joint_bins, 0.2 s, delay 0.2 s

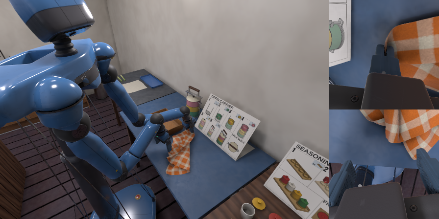R joints -48 9 113 0 -114 3, 358 87 966, 9 9 -99, 70 -72 0, 94. L joints 10 13 84 -6 -81 -71, 572 331 856, 27 16 -95, -83 -47 -31, 2. Torso joints 743. Base. Camera 403 -655 1749, -2 82 -57, 100 -1 -6

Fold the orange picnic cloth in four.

132 132 102 128 139 147 146 128 128 127 128 128 128 0 128 128 128 128
